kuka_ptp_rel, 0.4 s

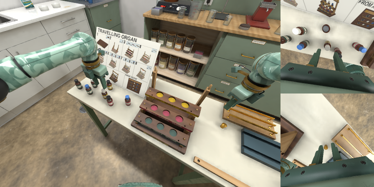R joints 80 74 -75 109 117 -105 43, 448 -396 110, 0 1 -100, 42 -91 0, 26. L joints 90 34 -81 81 117 -111 53, 576 204 110, 0 0 -100, -48 -88 0, 42. Torso joints 268. Base. Head 0 50. Camera 173 0 518, 64 0 -77, 0 -100 0

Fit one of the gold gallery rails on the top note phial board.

R: PTP_REL {A1 -6.03, A2 10.89, A3 1.60, A4 -2.07, A5 -1.76, A6 8.31, A7 -32.80}
